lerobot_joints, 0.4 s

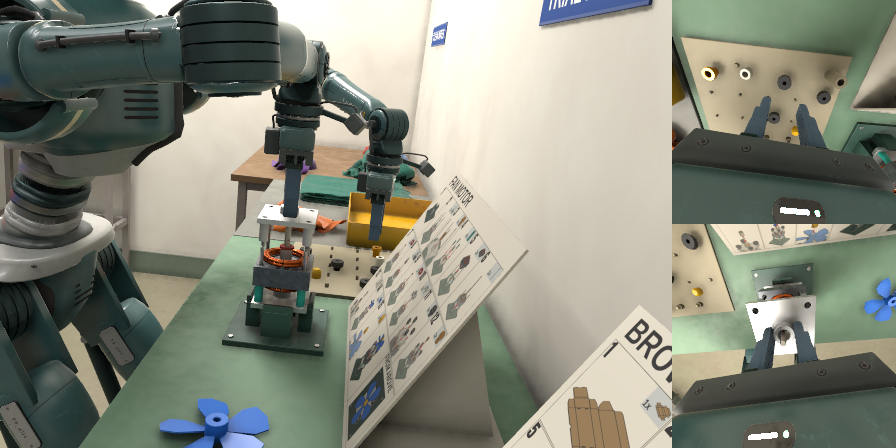R joints 99 21 -92 114 -81 87 -101, 348 -19 202, 0 1 -100, 23 -97 -1, 27. L joints 95 53 -108 101 -90 75 -133, 465 261 103, 1 0 -100, -1 -100 0, 37. Torso joints 378. Base. Camera 520 -864 421, -12 96 -27, 98 15 11
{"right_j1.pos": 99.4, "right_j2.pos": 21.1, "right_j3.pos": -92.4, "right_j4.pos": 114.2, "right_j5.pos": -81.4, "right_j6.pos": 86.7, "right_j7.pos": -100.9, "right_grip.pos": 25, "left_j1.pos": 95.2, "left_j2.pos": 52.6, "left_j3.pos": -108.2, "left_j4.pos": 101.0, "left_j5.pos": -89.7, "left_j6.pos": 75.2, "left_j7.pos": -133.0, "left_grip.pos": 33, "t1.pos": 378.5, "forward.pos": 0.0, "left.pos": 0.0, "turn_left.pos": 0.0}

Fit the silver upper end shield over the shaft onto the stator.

{"right_j1.pos": 96.8, "right_j2.pos": 21.0, "right_j3.pos": -94.7, "right_j4.pos": 114.7, "right_j5.pos": -85.1, "right_j6.pos": 84.6, "right_j7.pos": -100.3, "right_grip.pos": 0, "left_j1.pos": 95.2, "left_j2.pos": 52.6, "left_j3.pos": -108.2, "left_j4.pos": 101.0, "left_j5.pos": -89.7, "left_j6.pos": 75.2, "left_j7.pos": -133.0, "left_grip.pos": 33, "t1.pos": 378.6, "forward.pos": -0.1, "left.pos": -0.1, "turn_left.pos": 0.0}
